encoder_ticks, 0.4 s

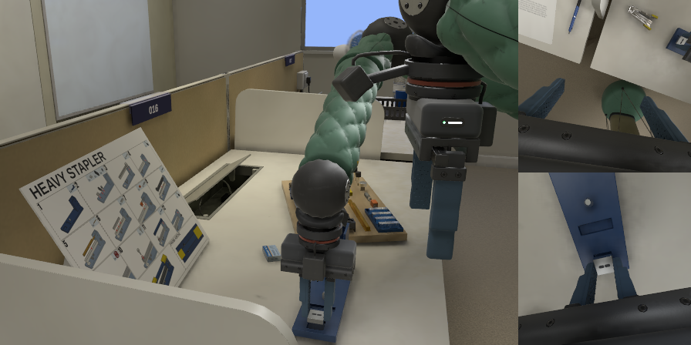R joints 111 12 -115 100 -72 67 -3, 703 130 44, 0 0 -100, -99 13 0, 25. L joints 110 69 -81 120 -70 109 -125, 589 372 310, 0 0 -100, 0 -100 0, 110. Torso joints 462. Camera 678 847 500, 16 -94 -30, -99 -16 0
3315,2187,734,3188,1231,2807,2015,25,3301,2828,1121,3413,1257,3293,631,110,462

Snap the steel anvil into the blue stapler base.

3306,2185,728,3189,1220,2798,2020,15,3301,2828,1121,3414,1257,3293,632,110,462
